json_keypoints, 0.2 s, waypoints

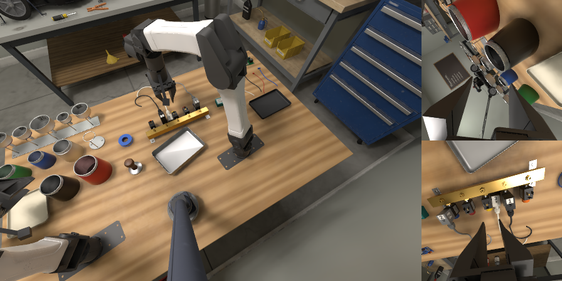R 363 -153 925, 9 0 -100, 14 99 1, 29. L 302 356 931, 72 -53 -45, 13 74 -66, 75. Camera -107 -36 1446, 39 -26 -88, -56 -83 0
{"right": {"points": [351.2, -152.0, 1044.1, 359.1, -176.6, 924.4, 366.1, -128.5, 924.9]}, "left": {"points": [216.0, 419.1, 985.5, 308.2, 390.7, 899.8, 296.3, 320.6, 962.8]}}

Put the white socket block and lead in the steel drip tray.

{"right": {"points": [362.1, -144.2, 1029.2, 381.0, -172.9, 911.7, 389.7, -125.0, 911.4]}}
